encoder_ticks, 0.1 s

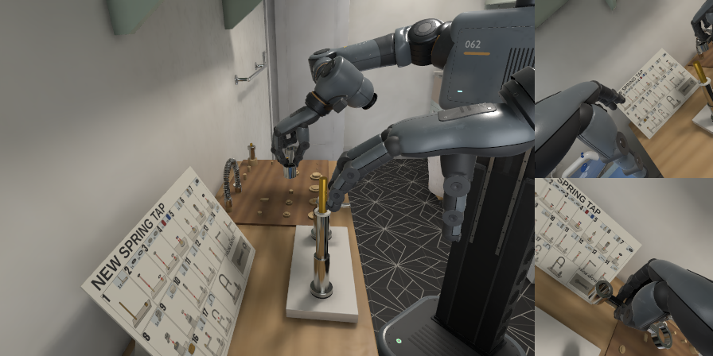R joints 52 65 -60 123 38 -97 104, 568 -217 274, 3 -2 -100, 79 -62 4, 5, tips 16 36 123, 24 57 125, 6 58 124, -14 42 56. L joints 58 50 -28 77 91 -67 -29, 717 188 387, 15 -21 -97, -55 79 -26, 96, tips 17 13 122, 29 -106 123, 6 -107 125, -18 -107 121. Torso joints 777. Base. Camera 983 374 570, -46 -78 -42, -85 53 -6
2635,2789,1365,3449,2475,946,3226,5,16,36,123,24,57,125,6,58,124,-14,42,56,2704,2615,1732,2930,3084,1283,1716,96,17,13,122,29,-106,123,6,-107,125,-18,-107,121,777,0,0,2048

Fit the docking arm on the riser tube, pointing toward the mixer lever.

2708,2722,1363,3426,2511,879,3232,0,22,70,106,22,38,116,6,42,115,-13,42,57,2703,2615,1733,2930,3085,1283,1715,96,17,13,122,29,-106,123,6,-107,125,-18,-107,121,777,0,0,2048
